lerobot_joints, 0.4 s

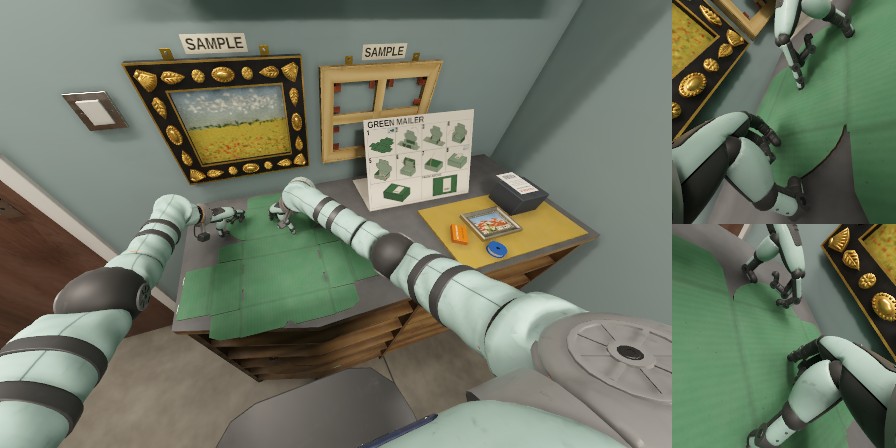R joints 59 8 -30 48 54 -65 14, 626 -16 10, 0 -2 -100, 82 57 -1, 62, tips 10 -11 101, 13 91 103, 5 36 62. L joints 67 12 1 15 72 -61 -51, 668 132 1, 9 -10 -99, -62 77 -13, 28, tips 13 -12 90, 13 -67 91, 5 -37 62. Torso joints 296. Base. Head -18 44. Camera 101 -22 564, 64 -22 -74, -31 -95 2
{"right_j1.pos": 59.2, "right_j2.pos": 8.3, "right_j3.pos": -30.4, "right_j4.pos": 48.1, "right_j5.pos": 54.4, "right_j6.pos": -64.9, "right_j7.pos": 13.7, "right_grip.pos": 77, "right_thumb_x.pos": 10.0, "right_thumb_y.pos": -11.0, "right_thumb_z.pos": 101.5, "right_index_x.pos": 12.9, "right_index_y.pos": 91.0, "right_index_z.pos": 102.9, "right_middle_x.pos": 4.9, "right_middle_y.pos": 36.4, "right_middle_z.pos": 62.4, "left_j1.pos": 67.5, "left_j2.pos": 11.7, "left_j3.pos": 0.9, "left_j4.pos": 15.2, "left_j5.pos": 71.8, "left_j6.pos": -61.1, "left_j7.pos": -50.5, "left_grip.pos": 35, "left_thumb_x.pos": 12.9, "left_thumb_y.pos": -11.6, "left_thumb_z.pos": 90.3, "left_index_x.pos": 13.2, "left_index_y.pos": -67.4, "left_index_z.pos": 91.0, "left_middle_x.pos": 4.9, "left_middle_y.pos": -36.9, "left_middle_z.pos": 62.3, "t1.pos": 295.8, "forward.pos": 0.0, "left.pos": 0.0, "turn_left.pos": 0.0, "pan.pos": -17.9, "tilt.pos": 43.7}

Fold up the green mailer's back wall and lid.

{"right_j1.pos": 58.3, "right_j2.pos": 8.0, "right_j3.pos": -30.7, "right_j4.pos": 46.5, "right_j5.pos": 53.9, "right_j6.pos": -61.6, "right_j7.pos": 11.7, "right_grip.pos": 59, "right_thumb_x.pos": 17.0, "right_thumb_y.pos": -5.0, "right_thumb_z.pos": 103.5, "right_index_x.pos": 16.9, "right_index_y.pos": 91.1, "right_index_z.pos": 102.9, "right_middle_x.pos": 4.8, "right_middle_y.pos": 36.4, "right_middle_z.pos": 62.3, "left_j1.pos": 69.5, "left_j2.pos": 11.4, "left_j3.pos": 1.6, "left_j4.pos": 11.0, "left_j5.pos": 72.6, "left_j6.pos": -59.2, "left_j7.pos": -53.2, "left_grip.pos": 30, "left_thumb_x.pos": 15.6, "left_thumb_y.pos": -15.5, "left_thumb_z.pos": 88.7, "left_index_x.pos": 13.4, "left_index_y.pos": -67.4, "left_index_z.pos": 90.8, "left_middle_x.pos": 4.9, "left_middle_y.pos": -36.9, "left_middle_z.pos": 62.2, "t1.pos": 294.8, "forward.pos": 0.0, "left.pos": 0.0, "turn_left.pos": 0.0, "pan.pos": -17.9, "tilt.pos": 43.7}
